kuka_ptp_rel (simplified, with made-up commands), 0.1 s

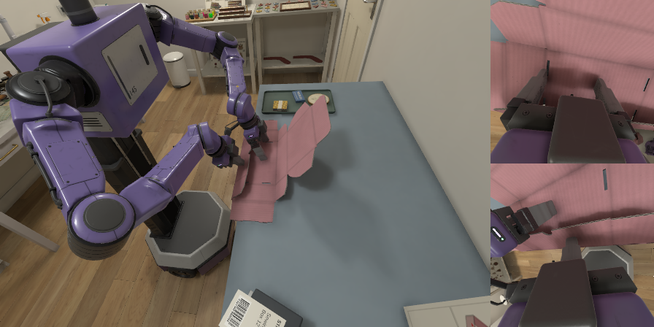R joints 58 49 84 126 -130 -67 114, 395 -53 39, 38 35 -86, -1 -93 -38, 0. L joints 61 28 88 103 -112 -92 108, 475 45 19, 36 0 -93, 0 -100 0, 94. Torso joints 776. Base. Camera 544 -588 623, -16 66 -73, 99 13 -10

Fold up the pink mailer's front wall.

R: PTP_REL {A1 0.93, A2 0.27, A3 -0.06, A4 1.01, A5 3.11, A6 -1.10, A7 -0.40}
L: GRIP(93.7)
